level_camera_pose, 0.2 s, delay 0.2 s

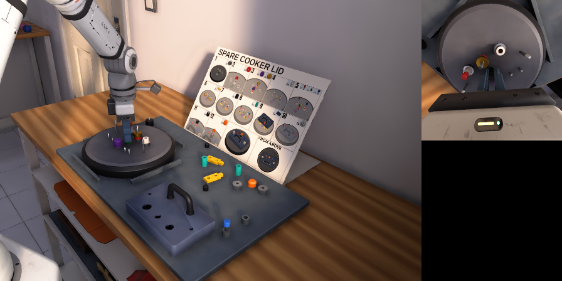R -224 487 891, 0 100 1, 23 1 -97, 11. Base. Camera 557, 1 48 87, 100 -3 0
R444622473500600501523501403011 B500500500

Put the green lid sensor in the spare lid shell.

R444622473500600501523501403026
